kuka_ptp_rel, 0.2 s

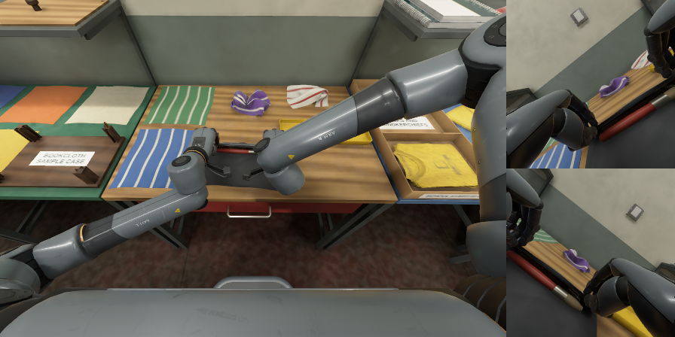R joints 100 44 -113 120 -164 76 -53, 547 -49 819, 50 4 -87, 87 1 50, 0, tips 17 45 121, 24 58 125, 6 55 123, -13 52 121. L joints 15 51 -51 122 -23 -60 81, 556 130 819, 51 -4 -86, -86 0 -51, 0, tips 17 -44 121, 24 -57 124, 6 -55 123, -13 -52 121. Torso joints 559. Base. Head 0 55. Camera 122 0 1303, 57 0 -82, 0 -100 0

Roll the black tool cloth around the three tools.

R: PTP_REL {A1 0.64, A2 -0.77, A3 -0.97, A4 0.78, A5 0.04, A6 0.92, A7 1.36}
L: PTP_REL {A1 -0.96, A2 0.35, A3 -0.12, A4 0.72, A5 -0.87, A6 -0.08, A7 0.39}
